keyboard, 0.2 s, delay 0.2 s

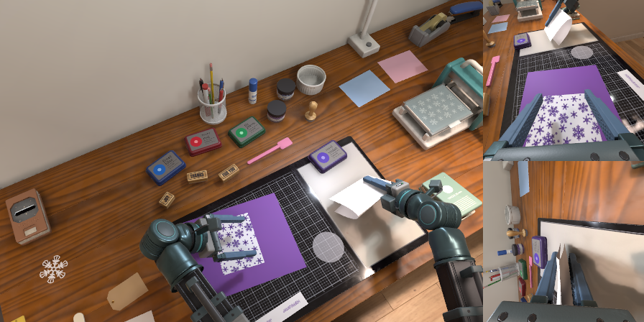R 348 954 467, -33 69 65, 31 73 -61, 19. L 13 937 317, 75 61 24, 31 -1 -95, 80. Camera 995, 0 87 49, 100 0 0

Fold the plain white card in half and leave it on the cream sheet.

R> a1 r7 w3 i2 j1 z61
